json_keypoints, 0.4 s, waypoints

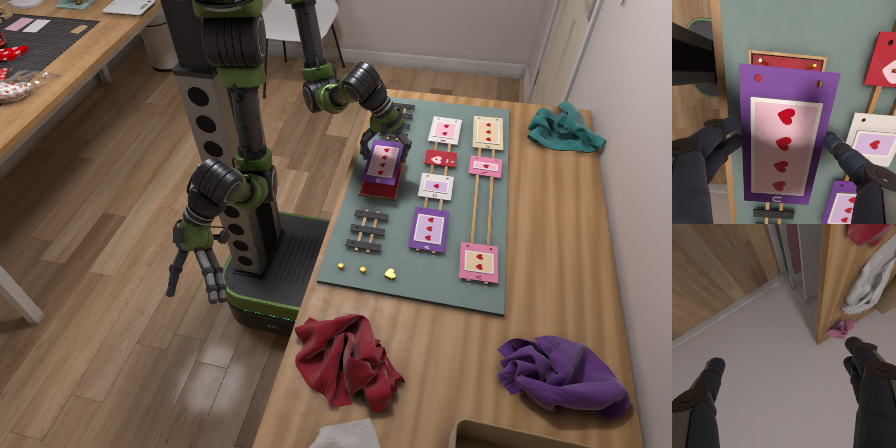R 119 -687 160, 16 -74 -65, 90 -17 41, 126, tips 0 -75 146, 12 74 147, -12 74 147. L 403 -94 84, -1 0 -100, 100 1 -1, 85, tips 0 51 146, 12 -52 146, -12 -52 146. Base. Camera 574 -1153 985, -20 64 -74, 97 25 -4
{"right": {"points": [99.5, -598.5, 238.5, 53.2, -675.3, 130.3, 184.4, -699.4, 189.9], "thumb": [0.0, -74.8, 145.6], "index": [11.5, 73.6, 146.7], "middle": [-11.5, 73.6, 146.7]}, "left": {"points": [403.4, -94.2, 204.4, 455.2, -93.7, 84.0, 349.8, -94.6, 84.8], "thumb": [0.0, 50.8, 145.5], "index": [11.5, -51.7, 146.3], "middle": [-11.5, -51.7, 146.3]}, "base": [0.0, 0.0, 0.000]}

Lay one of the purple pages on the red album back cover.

{"right": {"points": [100.0, -598.8, 238.2, 53.6, -675.5, 130.1, 184.8, -699.6, 189.6]}, "left": {"points": [401.2, -93.4, 196.7, 445.3, -92.8, 76.2, 354.4, -93.6, 77.2], "thumb": [0.0, 42.2, 145.6], "index": [11.5, -43.4, 146.5], "middle": [-11.5, -43.3, 146.5]}}
